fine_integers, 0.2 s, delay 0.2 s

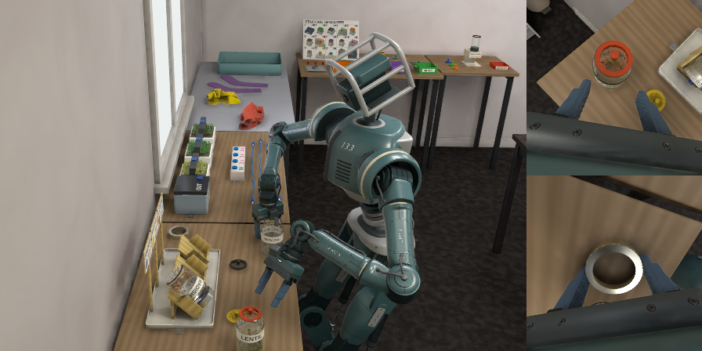R 281 -229 15, -1 0 -100, -97 -25 1, 72. L 443 313 153, 54 22 -81, 33 -94 -4, 66. Base. Camera 848 1614 1193, -26 -86 -44, -96 27 2
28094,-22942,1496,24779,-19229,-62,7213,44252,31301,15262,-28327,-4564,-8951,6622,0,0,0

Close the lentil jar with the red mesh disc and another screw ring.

28098,-22952,1395,24795,-19232,-56,6168,43823,30802,9171,-24317,-5794,-14243,10572,-23,11,-1
